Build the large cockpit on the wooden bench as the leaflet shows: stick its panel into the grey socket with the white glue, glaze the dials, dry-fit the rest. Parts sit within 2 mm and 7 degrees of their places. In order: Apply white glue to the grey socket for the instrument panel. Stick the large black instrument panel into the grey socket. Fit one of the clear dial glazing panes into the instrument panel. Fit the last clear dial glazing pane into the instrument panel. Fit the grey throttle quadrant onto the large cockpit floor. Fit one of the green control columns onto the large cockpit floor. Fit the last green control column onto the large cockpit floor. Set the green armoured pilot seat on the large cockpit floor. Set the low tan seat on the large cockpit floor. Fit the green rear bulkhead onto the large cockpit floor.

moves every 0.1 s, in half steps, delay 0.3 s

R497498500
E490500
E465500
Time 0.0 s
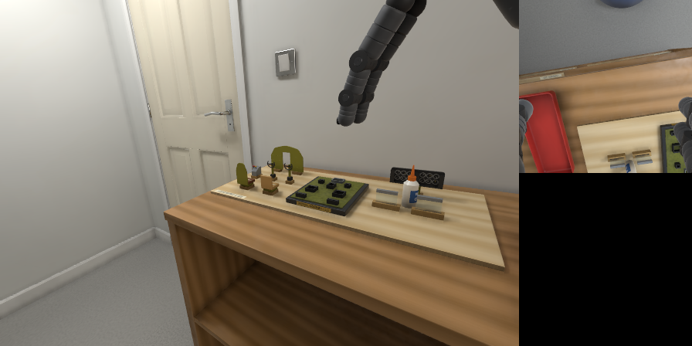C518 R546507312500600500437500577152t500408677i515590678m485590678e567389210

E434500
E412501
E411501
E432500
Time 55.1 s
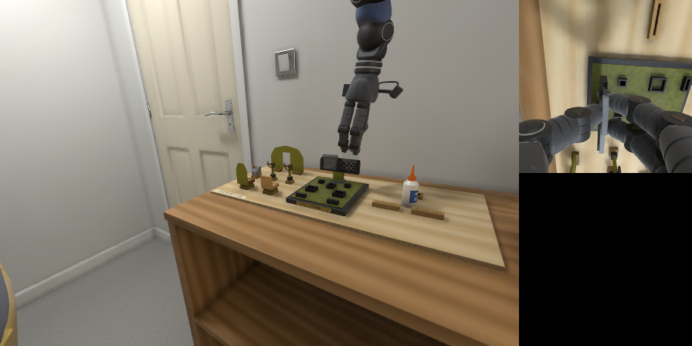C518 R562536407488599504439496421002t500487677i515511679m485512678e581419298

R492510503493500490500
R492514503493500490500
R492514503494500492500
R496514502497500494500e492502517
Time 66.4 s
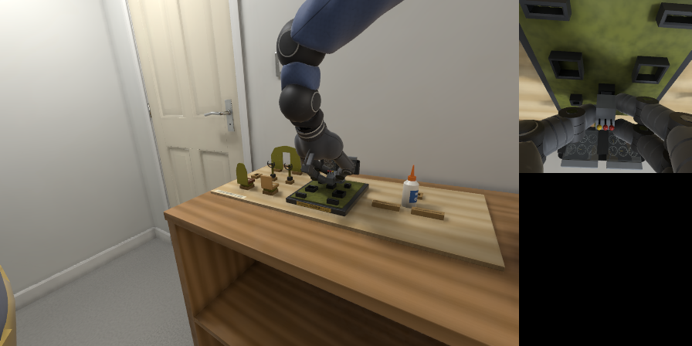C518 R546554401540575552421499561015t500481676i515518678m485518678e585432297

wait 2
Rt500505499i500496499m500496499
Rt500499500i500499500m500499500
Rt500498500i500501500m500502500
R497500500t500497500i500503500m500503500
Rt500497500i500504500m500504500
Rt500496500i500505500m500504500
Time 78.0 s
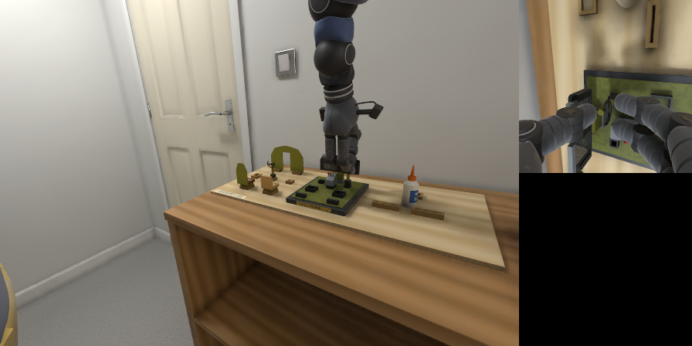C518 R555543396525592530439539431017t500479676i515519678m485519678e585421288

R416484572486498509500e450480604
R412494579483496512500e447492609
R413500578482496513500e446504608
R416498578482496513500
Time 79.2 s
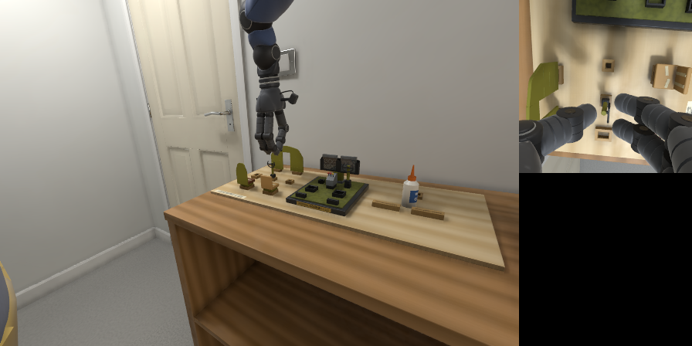C518 R509540435504600503440505421017t500479676i515519678m485519678e553418341

R497498500500500500500
hold
R497498500
R499500499t500496500i500505500m500505500
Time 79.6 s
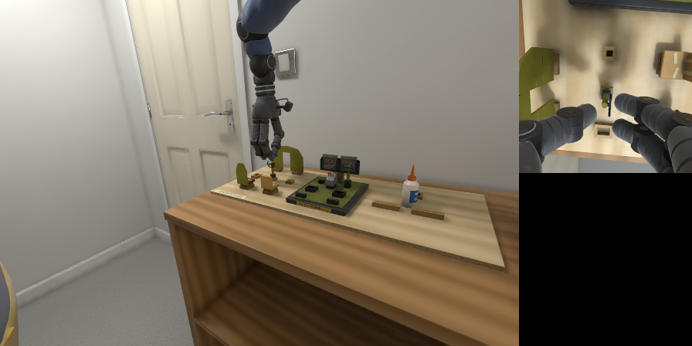C518 R508543437504600504440505420017t500479676i515519678m485519678e552420343

R500510500501500499500
R500520500
R499524499t500498500m500502500
R499524499
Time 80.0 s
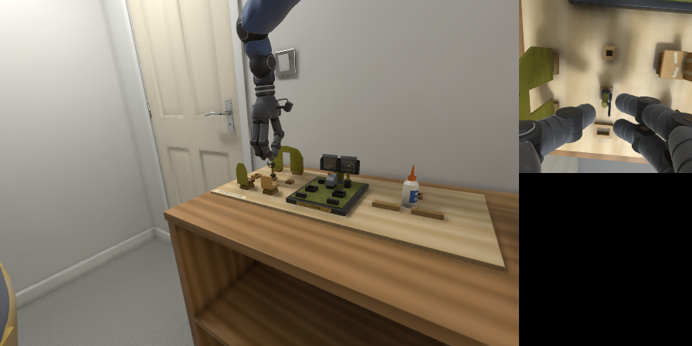C518 R508544437504600503440505420021t500477676i515521678m485521678e552421343

R499520499
R499516499
hold
hold
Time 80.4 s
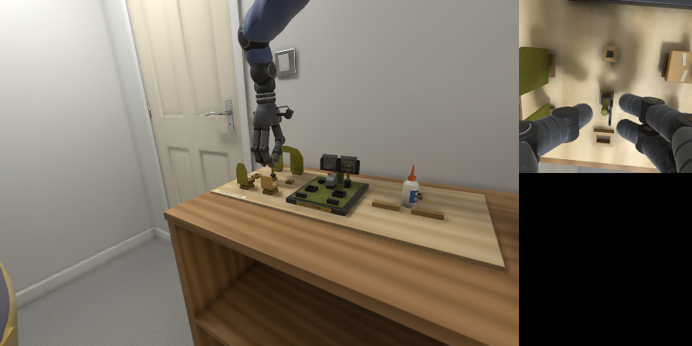C518 R508549437504600504440505420027t500474676i515524678m485524678e552424344

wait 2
R497498500t500504500i500495500m500496500
Ri500494500m500495500
Rt500504500i500494500m500495500
Rt500504500i500494499m500495500
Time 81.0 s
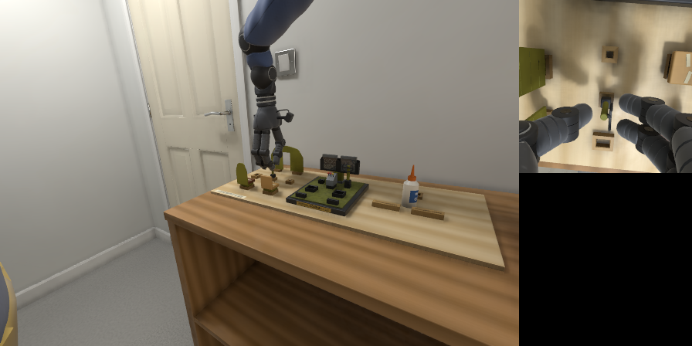C518 R508551437504600504440506420027t500474676i515524678m485524678e552425345

Rt500504500i500494499m500495500
Rt500504500i500495500m500495500
Rt500504500i500496500m500495500
Rt500499500i500501500m500498500
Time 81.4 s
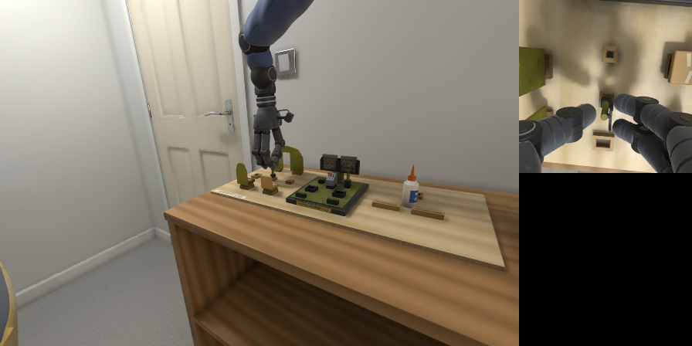C518 R508551437504600504440506420015t500480676i515516678m485518678e552425345

Rt500502499i500498499m500498499
Rt500505498i500496498m500496498
R497496500t500508497i500494498m500495498
R497488500
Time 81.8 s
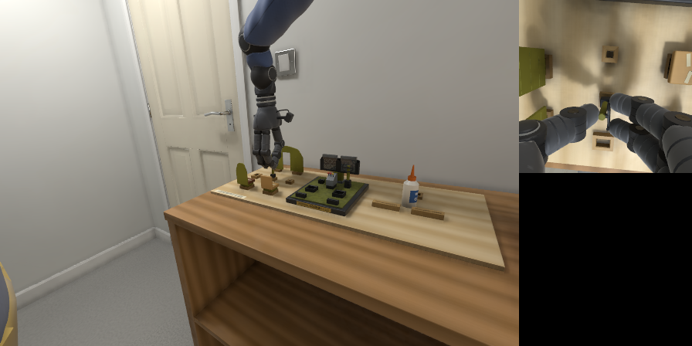C518 R508551437504600504440506420011t500481677i515514678m485515679e552425345

R499478499t500507497m500495498
R500470497
R505464491501500499500t500507498
R527462474504500498500
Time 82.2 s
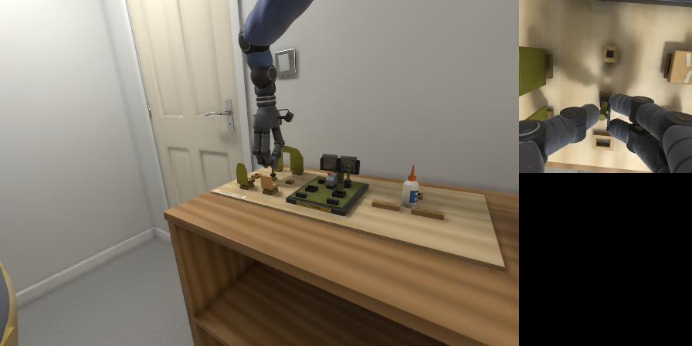C518 R508550437504600504440506420008t500483676i515513678m485514678e552424344

R551462454506500497500e543472439
R567468440508502494500e554474425
R573478434510502493500e557482419
R577484432510502493500e558490415
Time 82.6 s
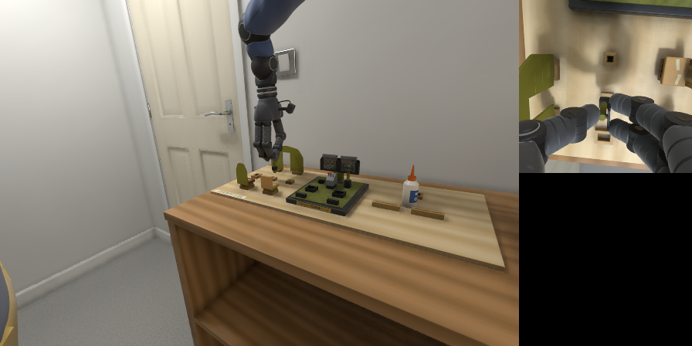C518 R511544434505600505440507421008t500483676i515513678m485514678e555421340

R574488435508502491500e555496415
R566492441507500493500e548500422
R556502449504500496500e539504435
R540514463503502497500
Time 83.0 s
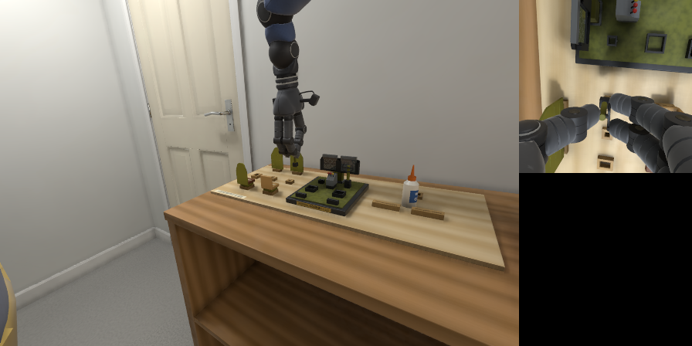C518 R527539421510599512439516422008t500483676i515513678m485514678e567416322

R525522477
R511518488
hold
hold
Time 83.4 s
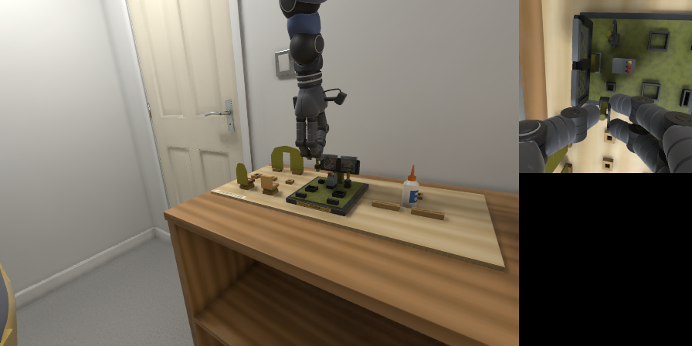C518 R540540410513598517439521423008t500483676i515513678m485514678e576417307

hold
R496500499499502499500
R494502497499504499500
R494504497
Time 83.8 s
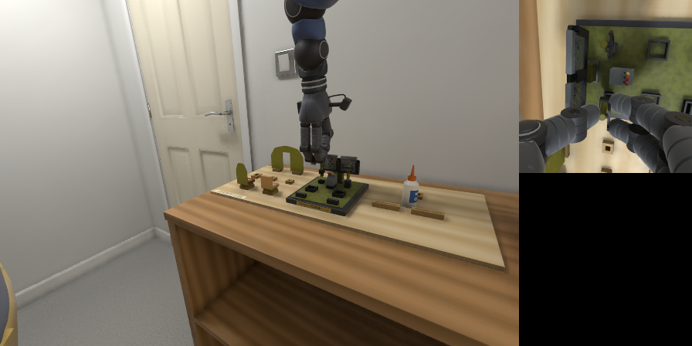C518 R541542409513598516439521423008t500483676i515513678m485514678e576417307

R496504499
R499506501499500501500
R499506501497500503500
R499506501
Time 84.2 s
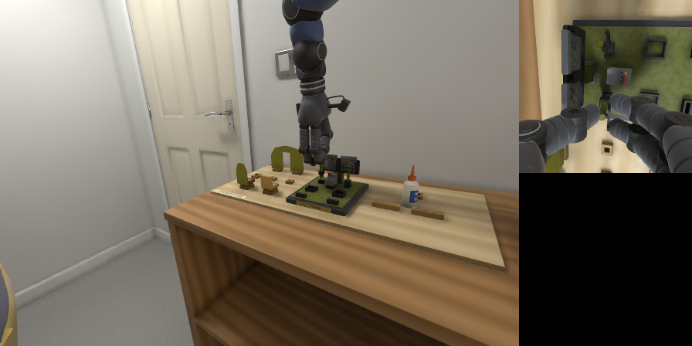C518 R540543408514598516438521424008t500483676i515513678m485514678e576418308

R499506501
R499506501503500497500
R499504499508500491500
R499502499515500487500
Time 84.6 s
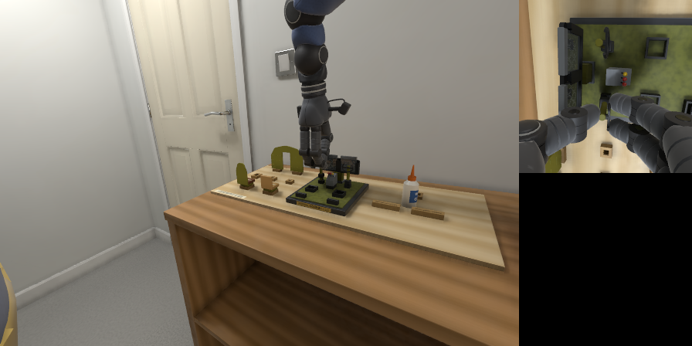C518 R541546409513598514438519424008t500483676i515513678m485514678e576420309

R497500500521500484500
R497502500519500485500
R496502499515500487500
hold
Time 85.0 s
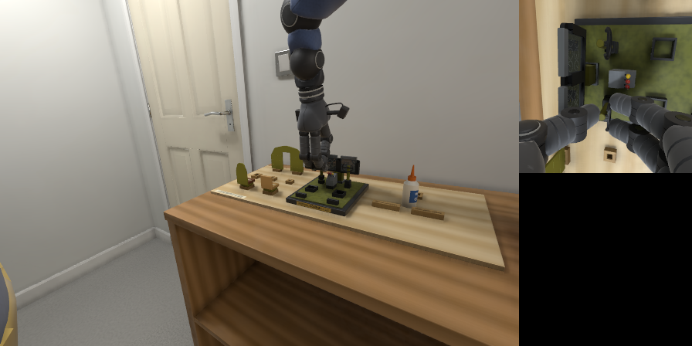C518 R541547409519596521439529426008t500483676i515513678m485514678e576420308

hold
R499498501501500499500
hold
hold
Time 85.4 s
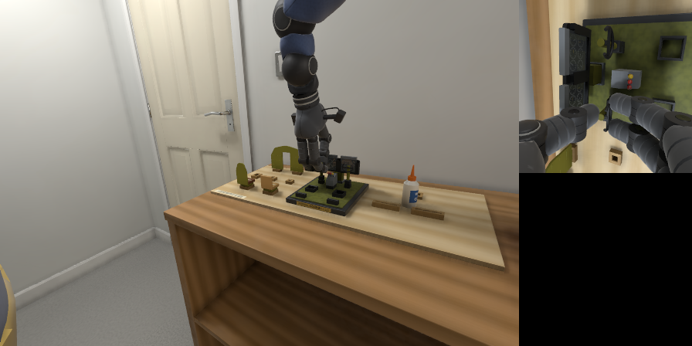C518 R541547409526592529442539429009t500482677i515513678m485513677e577420308

Rt500506497i500496498m500497499
Rt500502499i500499500m500499500
Rt500499500i500501500m500501500
Rt500498500i500502500m500502500
Rt500498500i500503500m500503500
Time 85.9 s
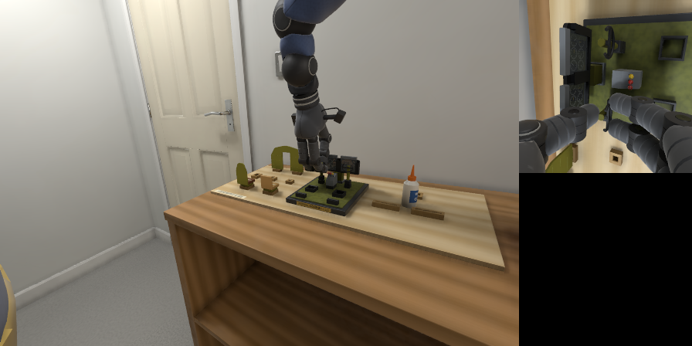C518 R541547409526592530442540429009t500482677i515513678m485514677e577420308

Rt500498500
hold
Rt500501500i500503500m500502500
hold
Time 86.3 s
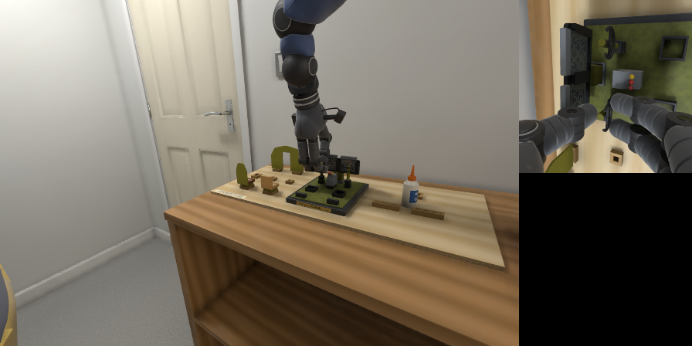C518 R541547409526592530442540429014t500479677i515516678m485516678e577421308

hold
hold
hold
R493482493e500486492
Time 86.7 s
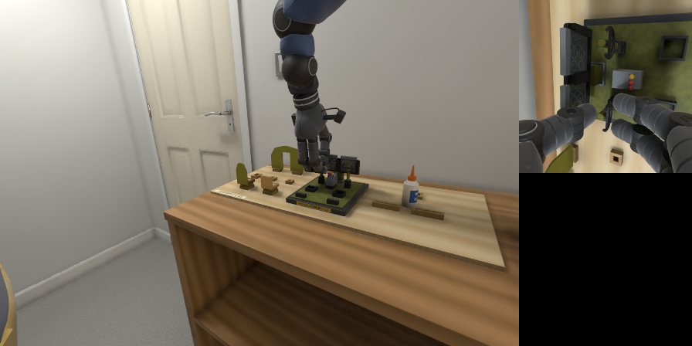C518 R541547409526592530442540429016t500479677i515518678m485518678e577420308

R488466489
R481454488499500501500
R471456490496500502500
R446458499492498506500
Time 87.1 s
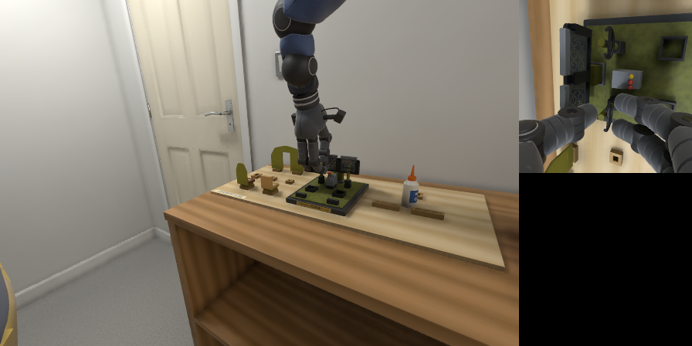C518 R541546409526592530442540429016t500480677i515519678m485518678e577419307

R418464508488498510500
R403476519482500513500e458482562
R396484526478498515500e452488575
R395490530476498516500e453502577
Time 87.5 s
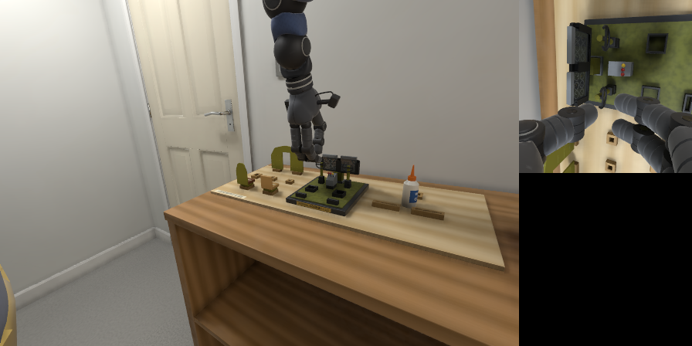C518 R534537407524593528442537428016t500480677i515519678m485518678e574413307

R395492530477498519500e453510574
R398496527477498519500e453514571
R399496526479498519500e451516570
R406502524484498515500
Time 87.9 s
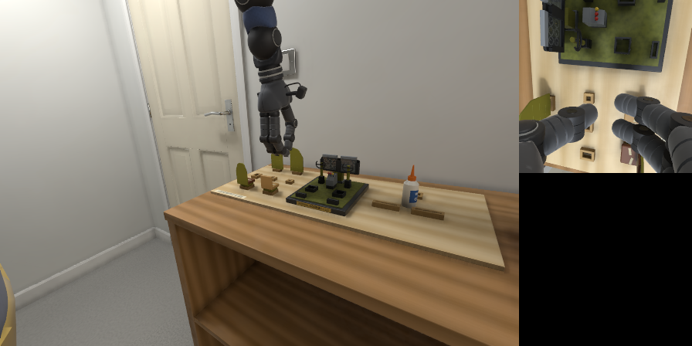C518 R514534412514598515440520423016t500480677i515519678m485518678e564410322

R419510523488500510500
R442524515
R463530507497500503500
R482520502
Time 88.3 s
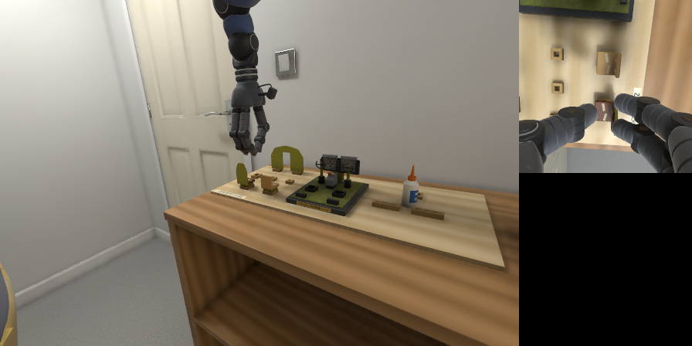C518 R493534418501600500439501421016t500480677i515519678m485518678e554412337

hold
hold
hold
R500512503501500501500t500496499i500504500m500504500
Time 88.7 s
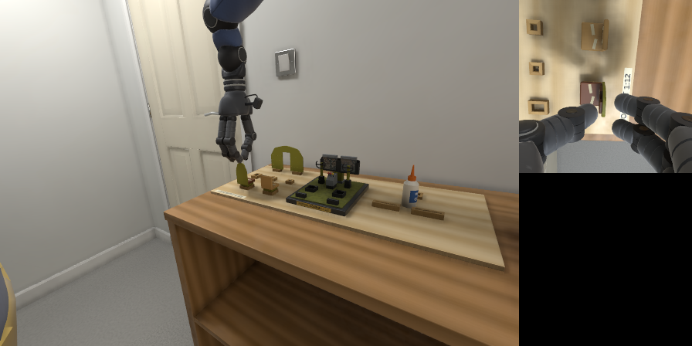C518 R484539420499600496439496421016t500480677i515519678m485518678e549417344

R502524504
R501532501t500497500
R499532499
R497532500
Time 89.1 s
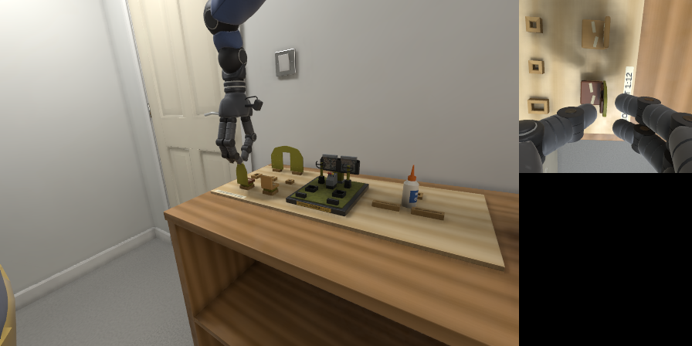C518 R484541420498600497439496421020t500478676i515521678m485520678e550418344

R497530500e500520508
R496524499e499514507
R497518497
R499508499
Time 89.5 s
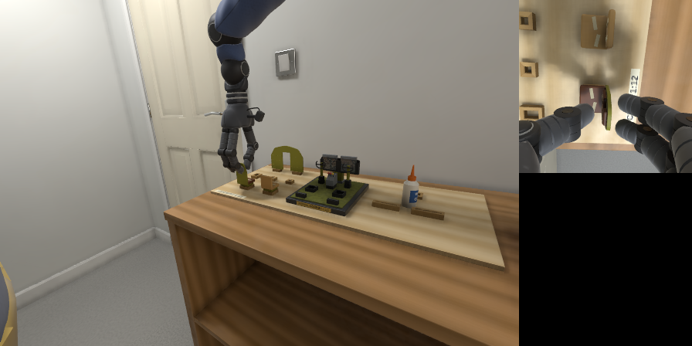C518 R485548421498600497439496421024t500476677i515523678m485522678e551423345

hold
hold
R497498500
Rt500504500i500496500m500497500
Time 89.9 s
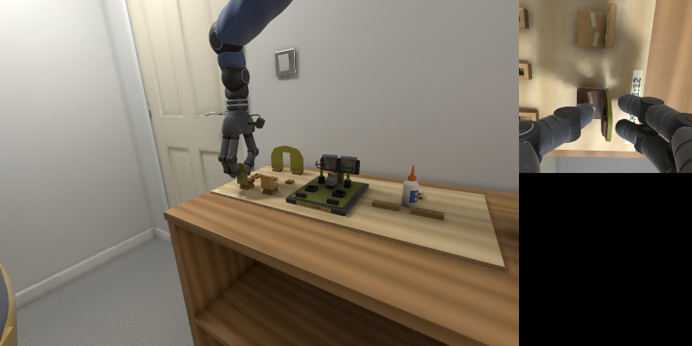C518 R485552420498600497439496421024t500476677i515523678m485522678e551425346

Rt500505500m500496500
Rt500505500i500496500
Rt500505500i500495500m500496500
Rt500505500m500496500
Rt500505500i500495500m500496500
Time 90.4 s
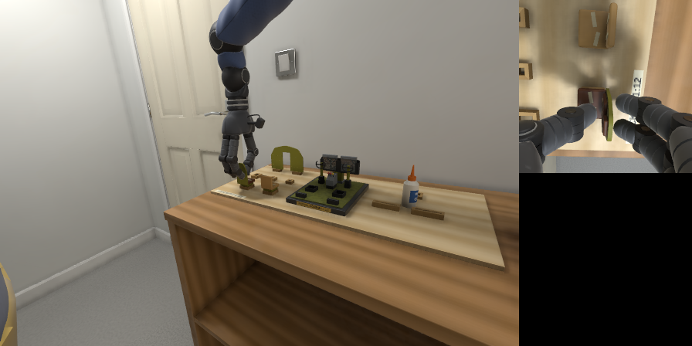C518 R485552421498600497439496421017t500480677i515520678m485520678e551425346

Rt500505500i500495500m500496500
Rt500505500i500495500m500496500
Rt500501500i500499500m500501500
Rt500504498i500497499m500498499
